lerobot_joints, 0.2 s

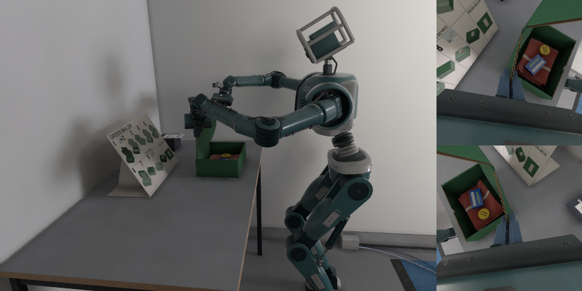R joints 97 54 -93 89 116 -56 -39, 569 -188 220, 31 60 -74, 91 -41 5, 3. L joints 79 46 -64 81 104 -71 -41, 585 179 218, 25 -62 -74, -94 -33 -4, 3. Torso joints 358. Base. Camera 232 1535 600, 18 -94 -30, -98 -17 -5
{"right_j1.pos": 97.2, "right_j2.pos": 53.8, "right_j3.pos": -93.0, "right_j4.pos": 88.7, "right_j5.pos": 116.5, "right_j6.pos": -56.1, "right_j7.pos": -38.5, "right_grip.pos": 3, "left_j1.pos": 78.5, "left_j2.pos": 46.5, "left_j3.pos": -64.5, "left_j4.pos": 81.0, "left_j5.pos": 103.8, "left_j6.pos": -71.4, "left_j7.pos": -40.9, "left_grip.pos": 3, "t1.pos": 358.4, "forward.pos": 0.0, "left.pos": 0.0, "turn_left.pos": 0.0}

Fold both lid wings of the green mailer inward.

{"right_j1.pos": 100.7, "right_j2.pos": 57.0, "right_j3.pos": -97.2, "right_j4.pos": 99.5, "right_j5.pos": 104.2, "right_j6.pos": -48.2, "right_j7.pos": -15.8, "right_grip.pos": 4, "left_j1.pos": 78.1, "left_j2.pos": 50.7, "left_j3.pos": -66.2, "left_j4.pos": 92.3, "left_j5.pos": 95.6, "left_j6.pos": -64.2, "left_j7.pos": -21.5, "left_grip.pos": 4, "t1.pos": 358.4, "forward.pos": -0.2, "left.pos": 0.1, "turn_left.pos": 0.0}
